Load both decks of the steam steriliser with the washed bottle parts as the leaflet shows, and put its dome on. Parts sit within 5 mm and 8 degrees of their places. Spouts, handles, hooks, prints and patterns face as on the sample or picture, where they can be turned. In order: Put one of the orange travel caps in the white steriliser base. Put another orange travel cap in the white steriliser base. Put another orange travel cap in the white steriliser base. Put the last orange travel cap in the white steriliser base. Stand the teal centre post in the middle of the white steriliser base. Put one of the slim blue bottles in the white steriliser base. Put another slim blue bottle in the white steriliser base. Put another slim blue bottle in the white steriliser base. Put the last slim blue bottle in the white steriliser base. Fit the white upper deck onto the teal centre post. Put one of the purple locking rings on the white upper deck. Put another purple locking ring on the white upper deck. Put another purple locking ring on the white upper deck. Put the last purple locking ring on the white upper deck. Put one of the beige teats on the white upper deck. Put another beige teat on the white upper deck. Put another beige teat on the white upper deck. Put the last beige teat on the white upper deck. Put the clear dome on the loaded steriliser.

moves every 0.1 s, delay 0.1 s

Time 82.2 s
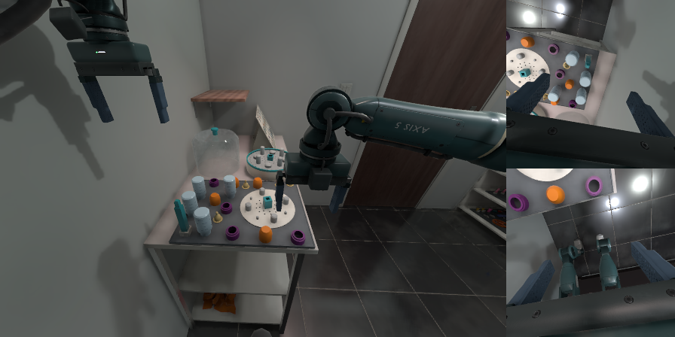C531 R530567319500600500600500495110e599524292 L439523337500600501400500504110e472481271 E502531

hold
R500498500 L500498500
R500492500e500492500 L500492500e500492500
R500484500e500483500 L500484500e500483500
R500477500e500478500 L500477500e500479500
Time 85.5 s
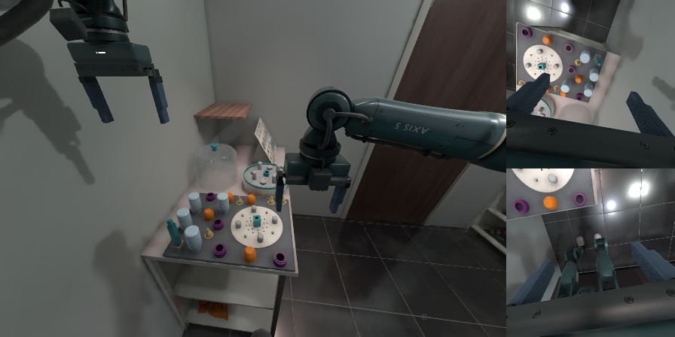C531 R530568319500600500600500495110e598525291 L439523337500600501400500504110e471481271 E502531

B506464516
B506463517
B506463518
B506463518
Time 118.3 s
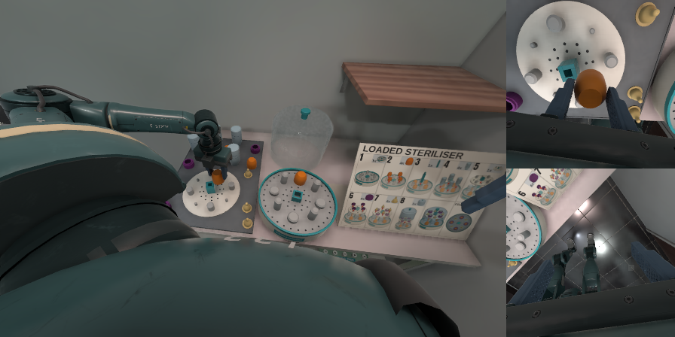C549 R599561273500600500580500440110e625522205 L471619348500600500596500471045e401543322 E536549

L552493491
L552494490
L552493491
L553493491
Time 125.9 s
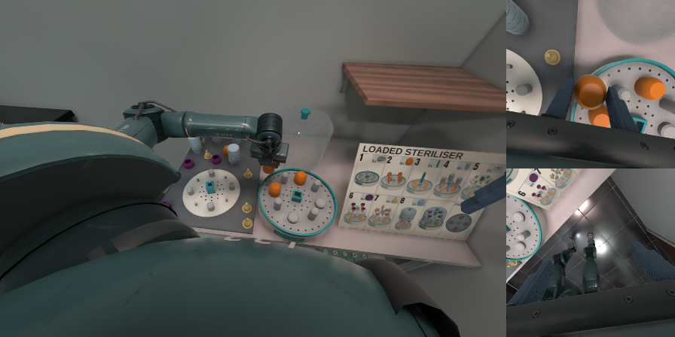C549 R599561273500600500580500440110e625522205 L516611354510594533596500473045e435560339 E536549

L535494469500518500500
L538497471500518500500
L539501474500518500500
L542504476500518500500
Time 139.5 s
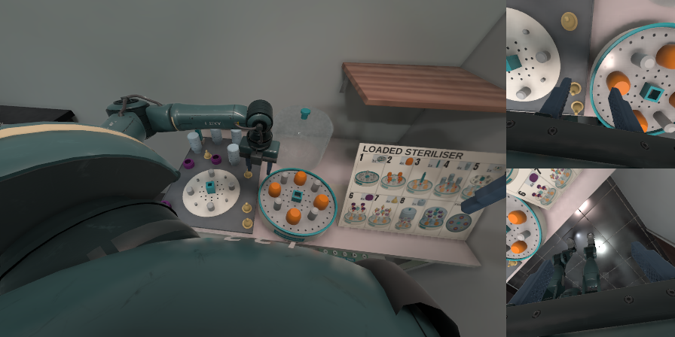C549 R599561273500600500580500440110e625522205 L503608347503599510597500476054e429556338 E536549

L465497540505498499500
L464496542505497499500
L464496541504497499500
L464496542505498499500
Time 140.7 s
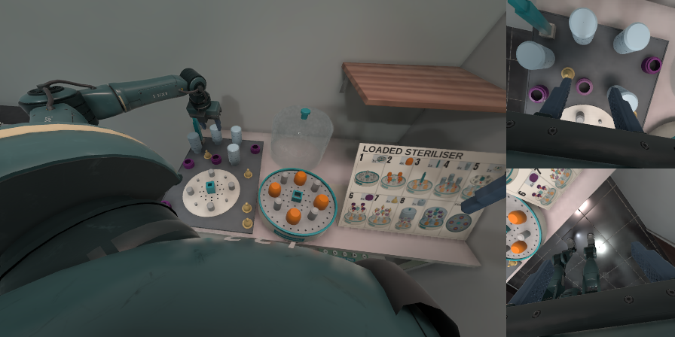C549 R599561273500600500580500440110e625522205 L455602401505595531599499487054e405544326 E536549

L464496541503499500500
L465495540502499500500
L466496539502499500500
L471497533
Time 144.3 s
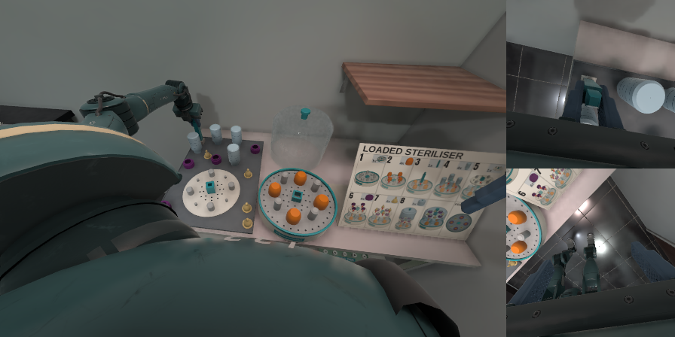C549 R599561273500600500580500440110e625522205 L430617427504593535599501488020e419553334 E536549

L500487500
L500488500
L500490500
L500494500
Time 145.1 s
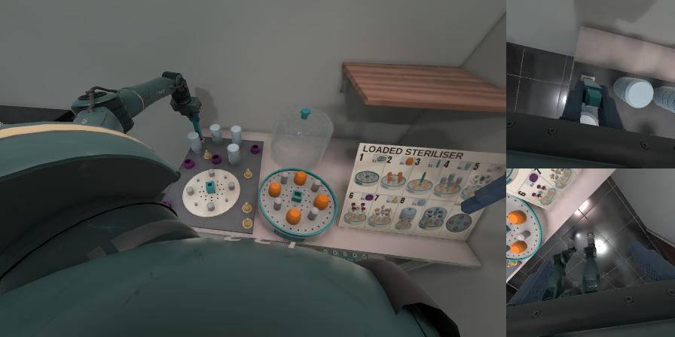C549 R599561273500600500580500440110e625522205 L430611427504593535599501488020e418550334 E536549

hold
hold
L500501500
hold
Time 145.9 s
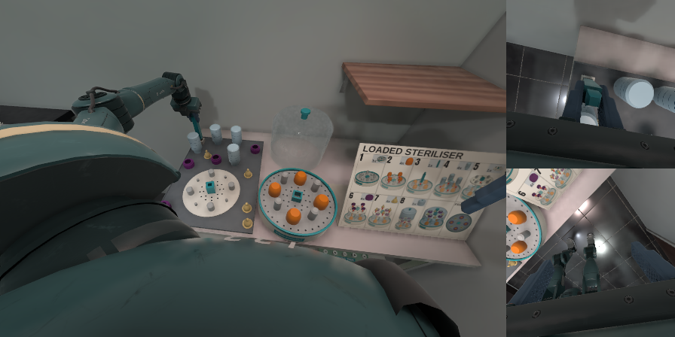C549 R599561273500600500580500440110e625522205 L430611427504593535599501488020e418550334 E536549

L506467495500501500500
L512457490
L521457482499501500500
L529465475499501500500
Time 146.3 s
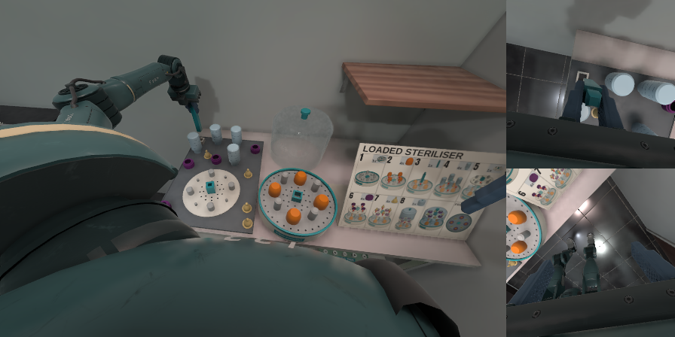C549 R599561273500600500580500440110e625522205 L434596424504593536599501487020e414546332 E536549

L535473470500502500500
L538479467500502500500
L539485465499502499500
L540489465499503499500
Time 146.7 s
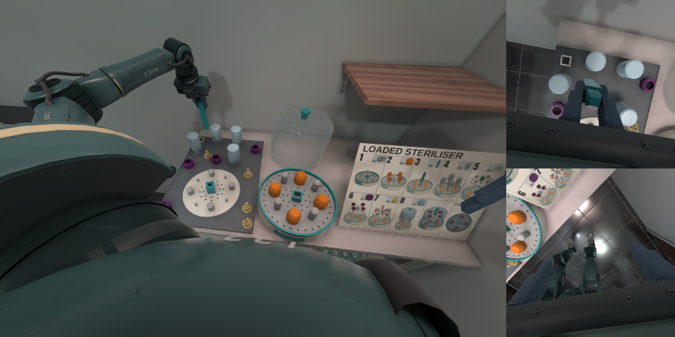C549 R599561273500600500580500440110e625522205 L450585410504593536599501485020e408542328 E536549

L541493465499503500500
L541495465499503500500
L542495464
L542496463500502500500e508499507
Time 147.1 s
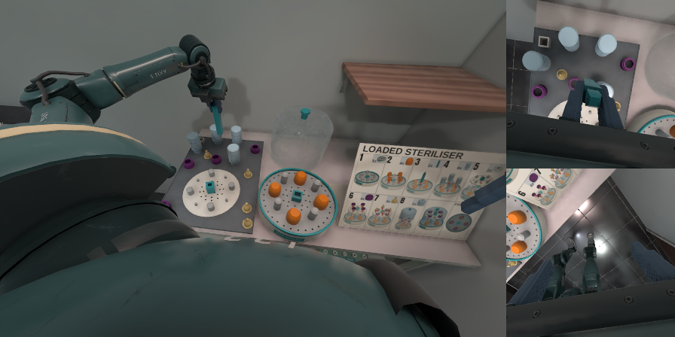C549 R599561273500600500580500440110e625522205 L467581395506593535598501481020e407541328 E536549

L542498464500503500500
L541499465499503499500
L541502464499503500500
L542503464500503500500
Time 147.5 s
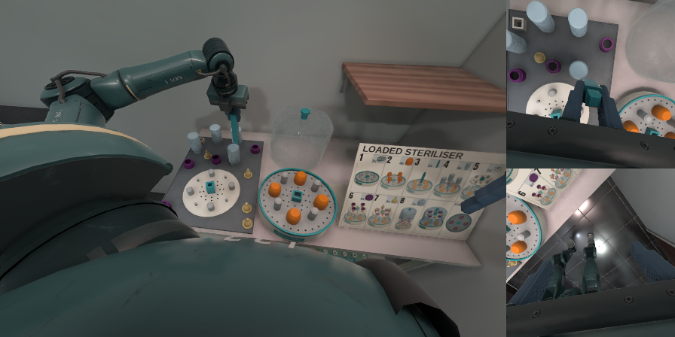C549 R599561273500600500580500440110e625522205 L485580379508593535597500477020e412542331 E536549

L542504464500503500500
L541504464
L540506464499502500500
L540507465500503500500
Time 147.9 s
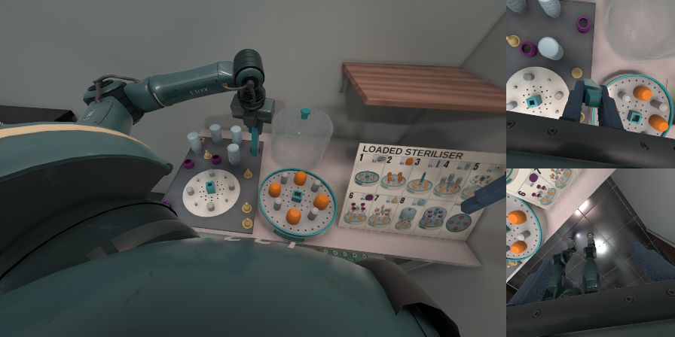C549 R599561273500600500580500440110e625522205 L504582363509593535597501474020e424546338 E536549

L541508464500503500500
L540509465e543508510
L540509465499502500500
L540509466
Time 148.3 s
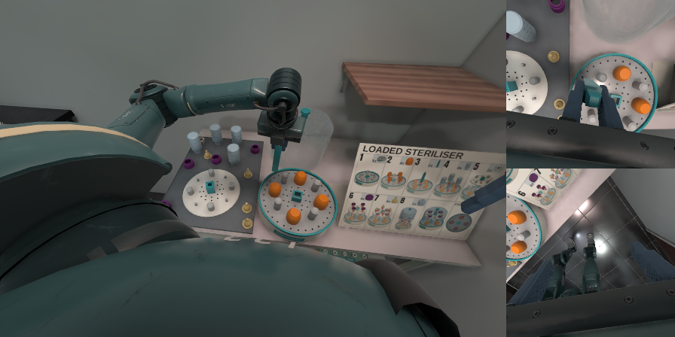C549 R599561273500600500580500440110e625522205 L522586348510593534596501471020e442550343 E536549

L539514466500501499500e546505501
L534518469e540500499
L523518480e526502498
L511517490
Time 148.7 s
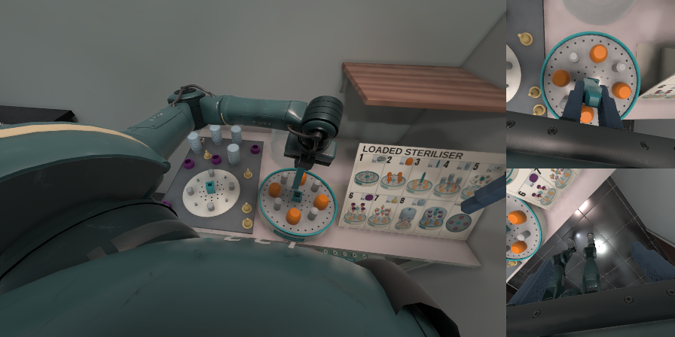C549 R599561273500600500580500440110e625522205 L538593334510593534595501469020e462553344 E536549

L503510497
hold
L500500500
hold
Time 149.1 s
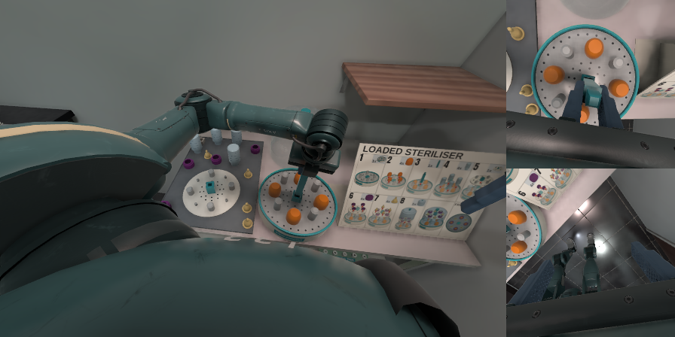C549 R599561273500600500580500440110e625522205 L539596333511593534595500469020e465554343 E536549

L500501500
L501505500
L501510501501500501500
L501511501
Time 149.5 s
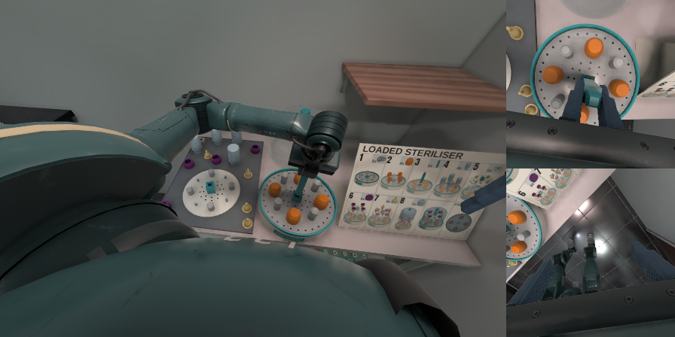C549 R599561273500600500580500440110e625522205 L540598333511593534595500469020e465555343 E536549

L501511500
L500511500
L499512500
L500513500
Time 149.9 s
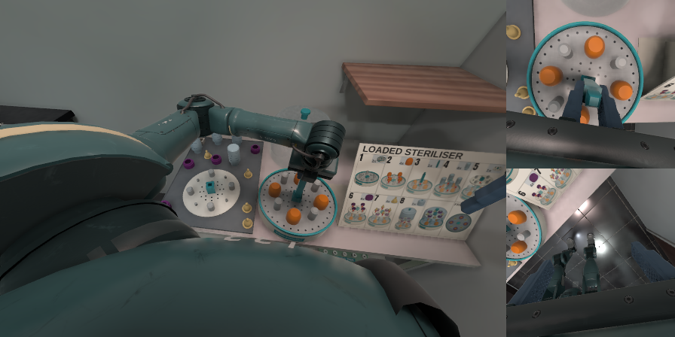C549 R599561273500600500580500440110e625522205 L540602333510593535595501469020e466557343 E536549

L500512501
L500508501
hold
hold
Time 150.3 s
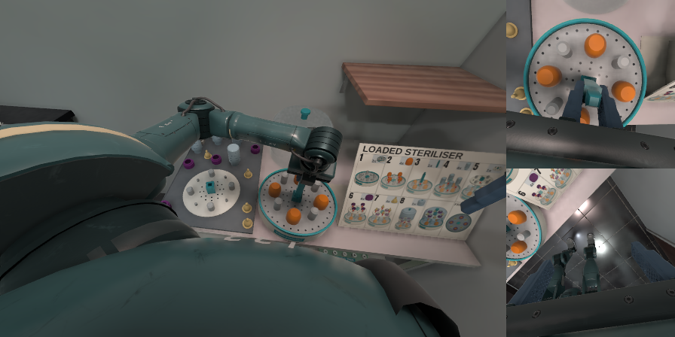C549 R599561273500600500580500440110e625522205 L540605333510593535595501469020e465558342 E536549

hold
L500506501
L500508501
L500507501
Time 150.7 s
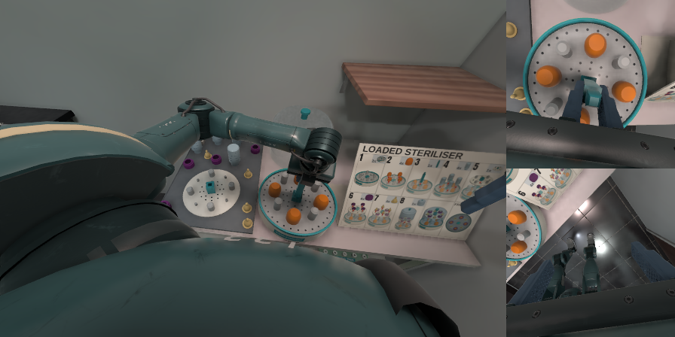C549 R599561273500600500580500440110e625522205 L540606333510593535595501469020e465559342 E536549

L500506501
L500503500
L500500500
hold
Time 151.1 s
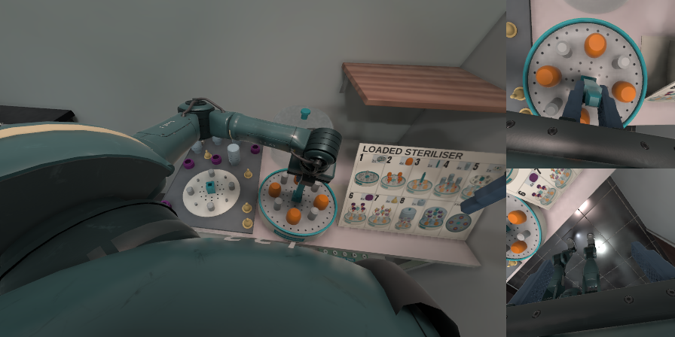C549 R599561273500600500580500440110e625522205 L540606333510593535595501469020e465559342 E536549

hold
L500500500500500500540
L500500500500500500540
L500500500500500500540
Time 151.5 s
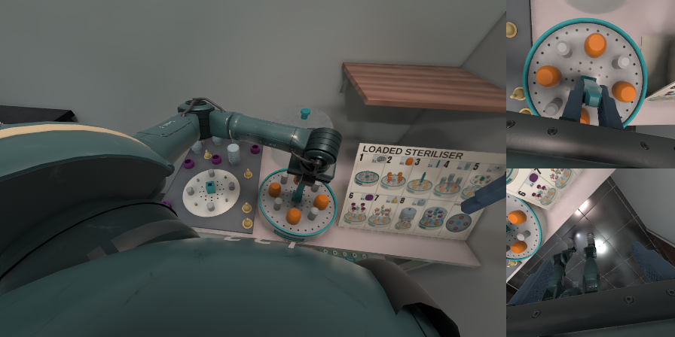C549 R599561273500600500580500440110e625522205 L540606333510593535595501469024e465559342 E536549

L500500500500500500537
hold
hold
hold
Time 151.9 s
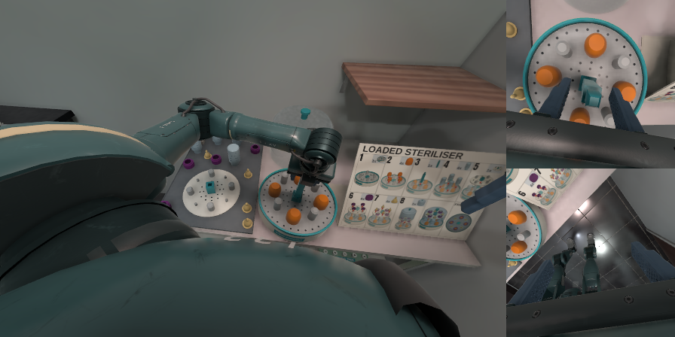C549 R599561273500600500580500440110e625522205 L540606333510593535595501469060e465559342 E536549

hold
L500498500
L500491500
L500482500
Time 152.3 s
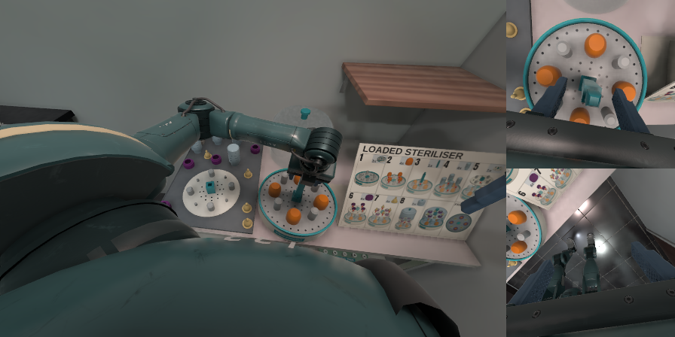C549 R599561273500600500580500440110e625522205 L540605333510593535595501469066e465559342 E536549

L499470502
L497461508499499500500
L490463521498499500500
L483472533497498501500
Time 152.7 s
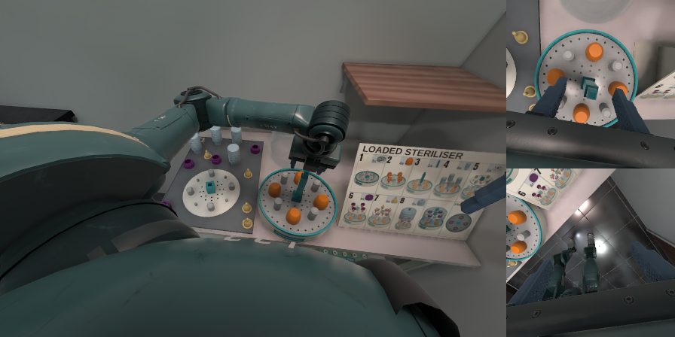C549 R599561273500600500580500440110e625522205 L539591335510594534595501470066e465553344 E536549

L478484541495497502500
L477492545494496502500
L475499545493496502500
L472503544493496501500
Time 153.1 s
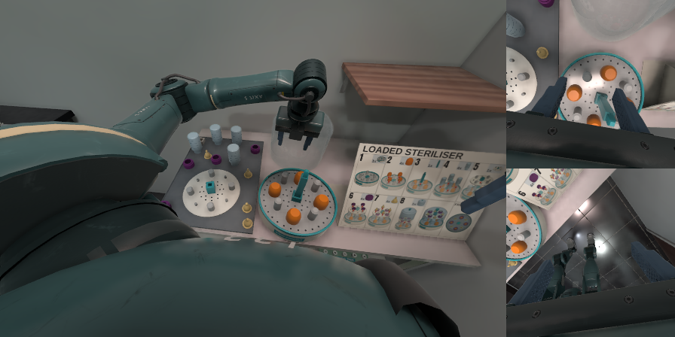C549 R599561273500600500580500440110e625522205 L529584354506596527597501474066e454548345 E536549

L468507541494496501500
L465510537494496501500
L462514533493496502500
L461518529493496502500
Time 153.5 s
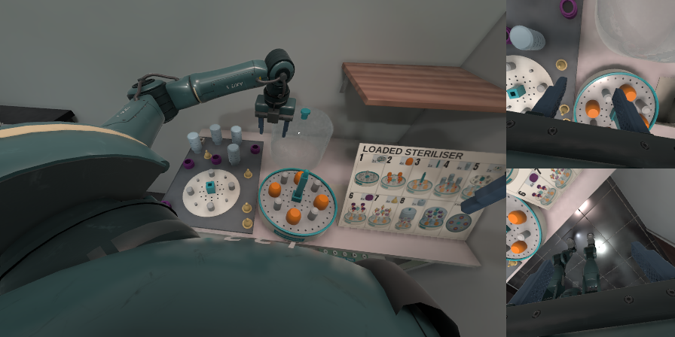C549 R599561273500600500580500440110e625522205 L514588371503599516598500480066e443548344 E536549

L459521524494496501500
L458523521494496501500
L457524519494496501500
L458526518495497501500
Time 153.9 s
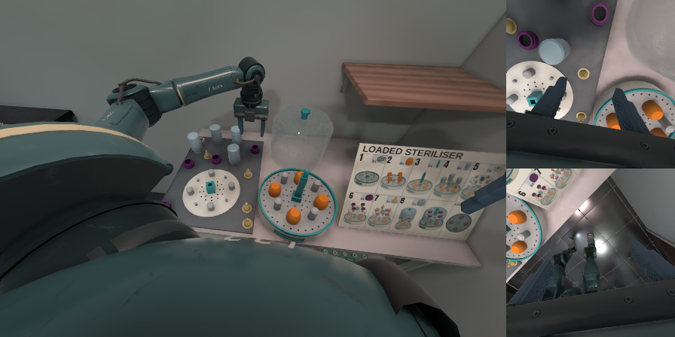C549 R599561273500600500580500440110e625522205 L496597381501600506599500486066e432549341 E536549

L460529516497498500500
L465530514498498500500
L478525509
L490519505e498501499
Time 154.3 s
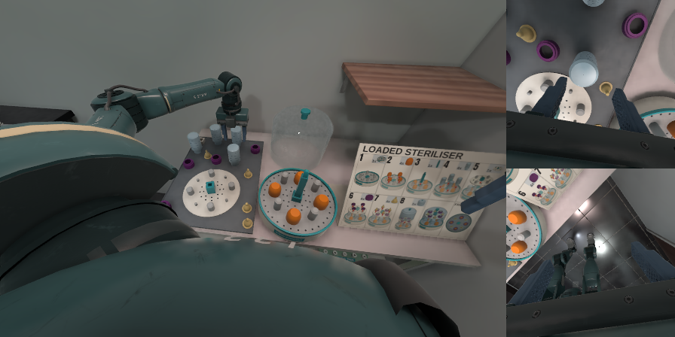C549 R599561273500600500580500440110e625522205 L480610388500600501599500489066e425551337 E536549

L497511502
hold
hold
hold
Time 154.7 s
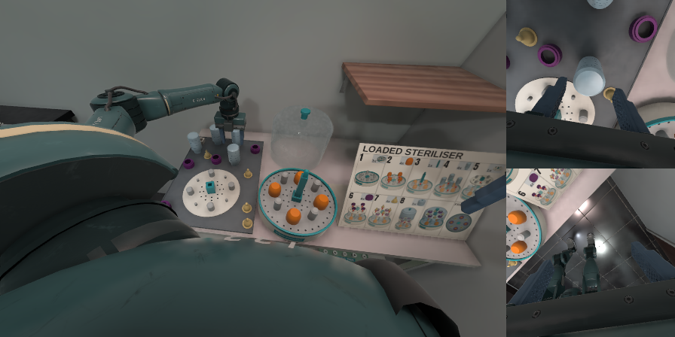C549 R599561273500600500580500440110e625522205 L478614389500600501599500489066e424551337 E536549

L499506499
L498513498500501500500
L499519499
L500523500
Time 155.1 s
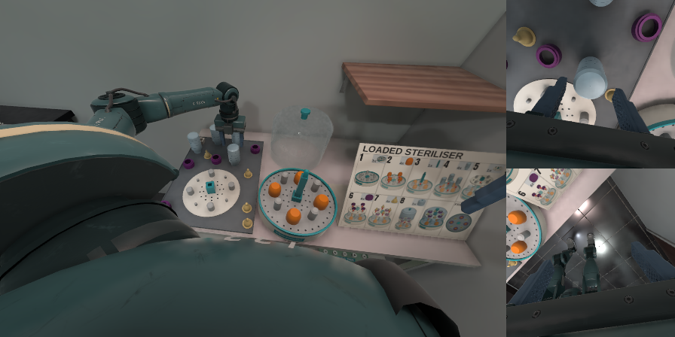C549 R599561273500600500580500440110e625522205 L478617388500600501599500488066e424552337 E536549

L500521500
L500514500
L500507500
hold
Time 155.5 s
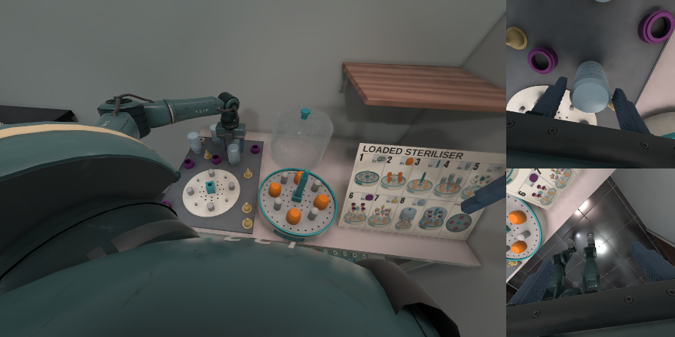C549 R599561273500600500580500440110e625522205 L478625388500600501599500488066e425555337 E536549

hold
hold
hold
L500499500
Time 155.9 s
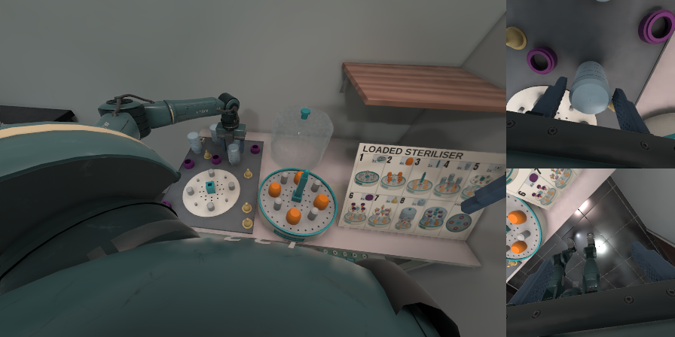C549 R599561273500600500580500440110e625522205 L478625388500600501599500488066e425555337 E536549

hold
L500499500
hold
hold
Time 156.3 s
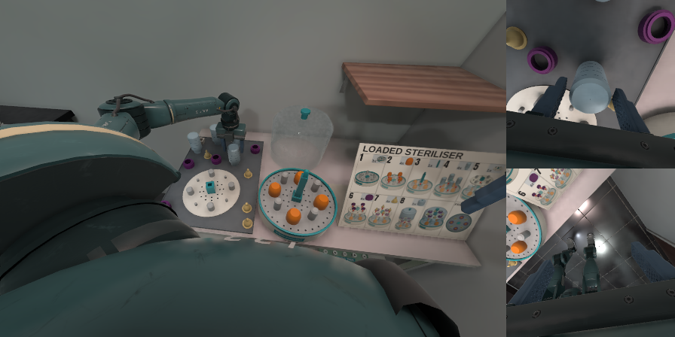C549 R599561273500600500580500440110e625522205 L478625388500600501599500488066e425555337 E536549

hold
L500500500500500500481
hold
hold
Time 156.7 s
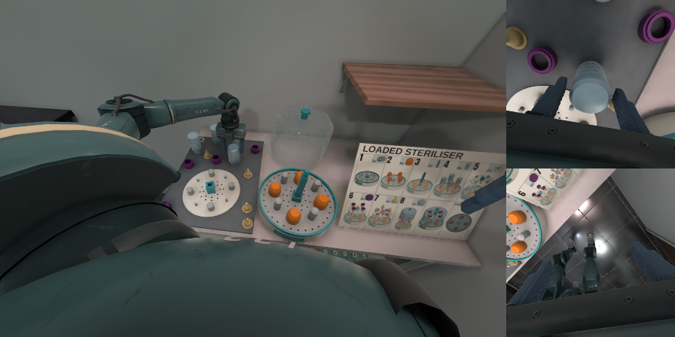C549 R599561273500600500580500440110e625522205 L478625388500600501599500488061e425555337 E536549

hold
hold
hold
L500496500500500500496
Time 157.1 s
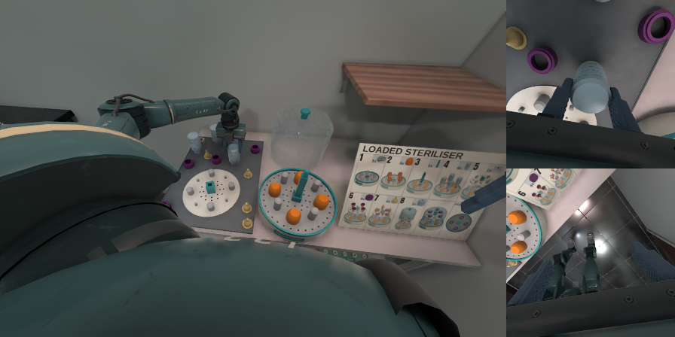C549 R599561273500600500580500440110e625522205 L478625388500600501599500488050e425555337 E536549

L500489500
L506479497
L516470491
L527468485
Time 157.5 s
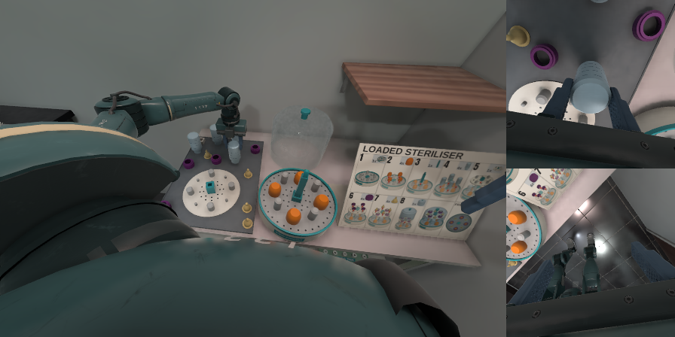C549 R599561273500600500580500440110e625522205 L480618387500600502599500488049e425554337 E536549

L534471480
L538474477
L539475477
L539476477
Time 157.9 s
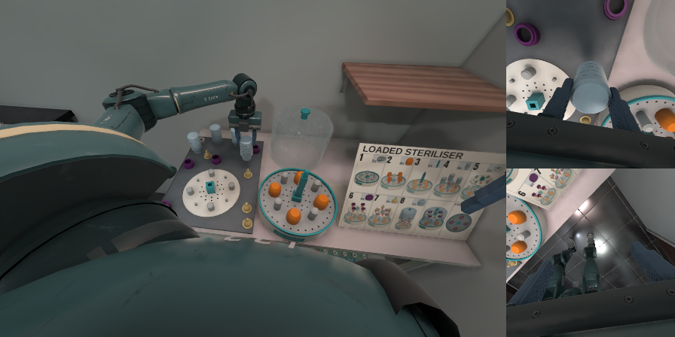C549 R599561273500600500580500440110e625522205 L495606378500600502599500488049e429551339 E536549

L539478477
L540480476
L541482476
L542484475e533496506
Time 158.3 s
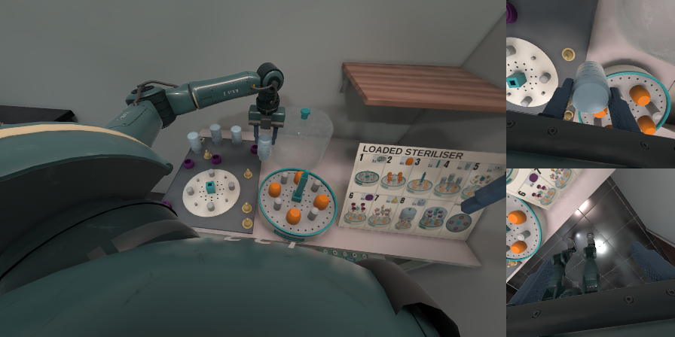C549 R599561273500600500580500440110e625522205 L513596368500600502599500488049e440551343 E536549

L543486475e536494505
L543489474
L544492474
L544495474
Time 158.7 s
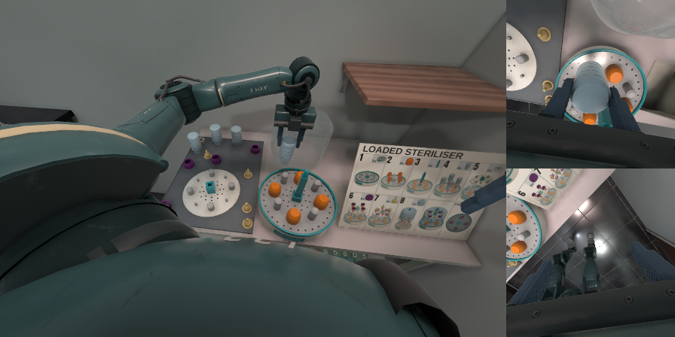C549 R599561273500600500580500440110e625522205 L532590357500600501599500488049e456549345 E536549

L543497474
L543500474
L541505476500499499500
L531510482
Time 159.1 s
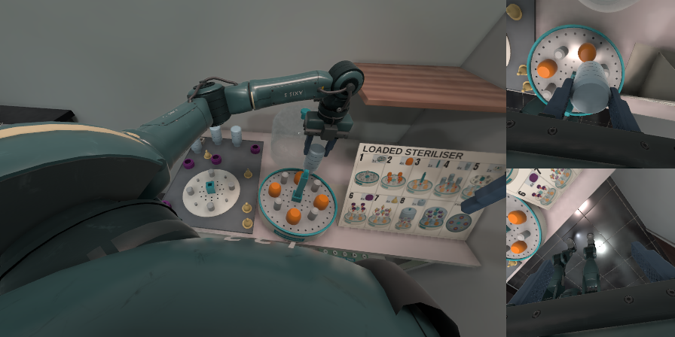C549 R599561273500600500580500440110e625522205 L551590345500600501599500489049e475549343 E536549

L518513489
L508511495
hold
L500501500
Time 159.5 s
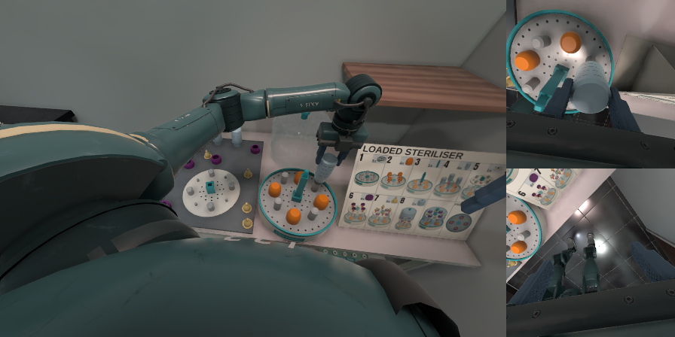C549 R599561273500600500580500440110e625522205 L558594341501600501599499489049e483551340 E536549

hold
hold
L499510501
L500521502
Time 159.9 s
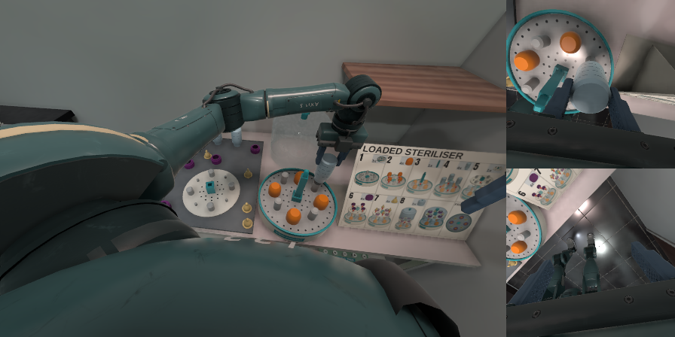C549 R599561273500600500580500440110e625522205 L558595341501600501599499489049e483551340 E536549

L500530501
L500533500
L500529500
L500519500
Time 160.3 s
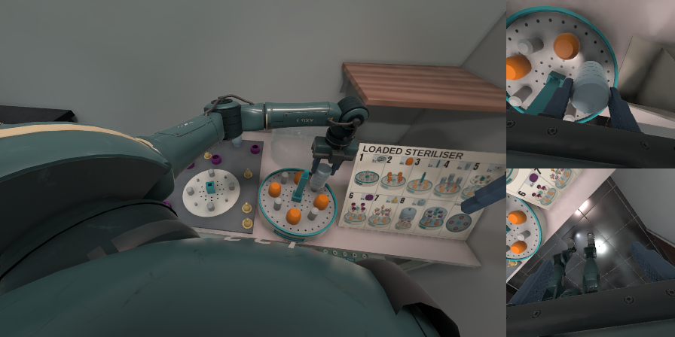C549 R599561273500600500580500440110e625522205 L558608342501600501599499489049e483556339 E536549

L500509500
hold
L500501500
hold
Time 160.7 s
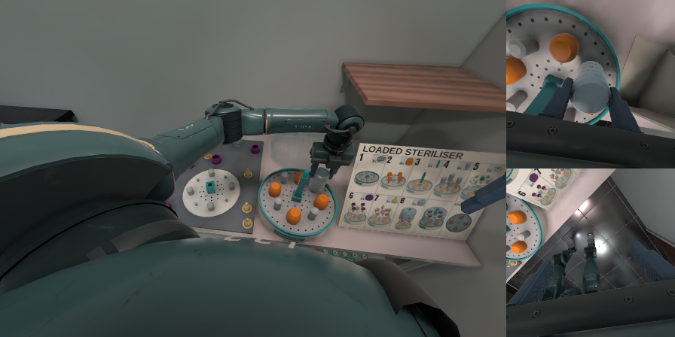C549 R599561273500600500580500440110e625522205 L558611342501600501599499489049e483558338 E536549

L500501500500500500516
hold
hold
hold
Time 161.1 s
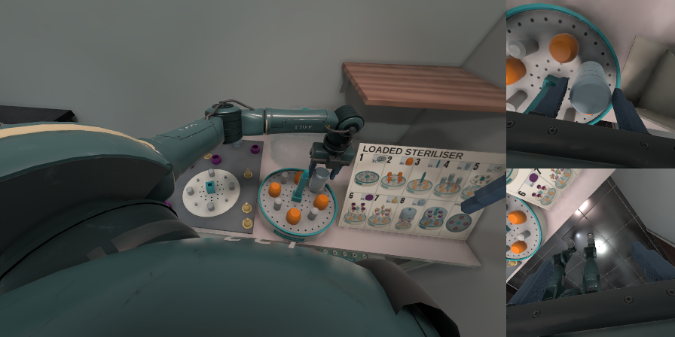C549 R599561273500600500580500440110e625522205 L558612342501600501599499489065e482559338 E536549

L500498500
L500491500
L499483501
L496474504
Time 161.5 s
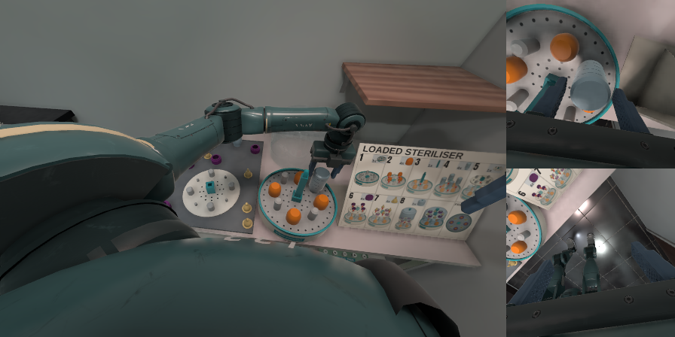C549 R599561273500600500580500440110e625522205 L558609342501600501599499489065e482558338 E536549

L491470508
L478477517501499500500
L466490528
L459499533502497500500
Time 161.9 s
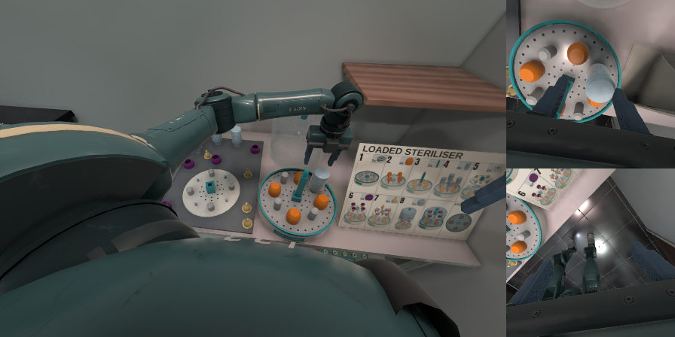C549 R599561273500600500580500440110e625522205 L551599347501600503600499490065e478553341 E536549

L458503534504496500500
L458504535505495500500
L458504536505495500500
L457504535505495500500
